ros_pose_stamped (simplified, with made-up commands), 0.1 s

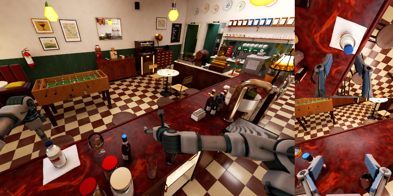R 544 -62 314, 84 20 -50, 22 -97 -1, 96. L 538 545 270, 0 0 -100, 63 78 0, 57. Base. Camera 80 -1 776, 86 -4 -51, -4 -100 0
right_pose: {position: {x: 0.5436, y: -0.0622, z: 0.3142}, orientation: {x: -0.861, y: -0.095, z: -0.496, w: 0.060}}
right_gripper: {position: 0.0960}
left_pose: {position: {x: 0.5378, y: 0.5451, z: 0.2700}, orientation: {x: -0.331, y: -0.944, z: -0.001, w: 0.001}}
left_gripper: {position: 0.0572}
base: {forward: 0.0000, left: 0.0000, turn_left: 0.000}

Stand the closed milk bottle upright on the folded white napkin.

right_pose: {position: {x: 0.5420, y: -0.0618, z: 0.3149}, orientation: {x: -0.861, y: -0.095, z: -0.496, w: 0.060}}
left_pose: {position: {x: 0.5149, y: 0.5338, z: 0.2963}, orientation: {x: -0.331, y: -0.944, z: 0.000, w: 0.003}}
base: {forward: 0.0001, left: 0.0001, turn_left: 0.000}
